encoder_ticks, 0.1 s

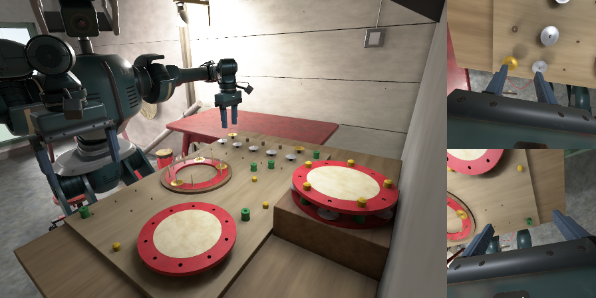R joints 121 52 -105 119 -69 90 -115, 374 -198 164, 0 0 -100, 0 -100 0, 110. L joints 121 96 -112 134 -86 97 -141, 286 365 88, 1 -1 -100, 0 -100 1, 50. Torso joints 271. Base. Camera 869 -348 376, -60 69 -40, 77 64 -5
3421,2641,855,3405,1262,3067,736,110,3427,3141,768,3577,1069,3156,446,50,271,0,0,2048

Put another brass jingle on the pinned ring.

3423,2641,856,3404,1264,3069,735,110,3465,3185,747,3555,1050,3191,386,50,269,0,0,2048
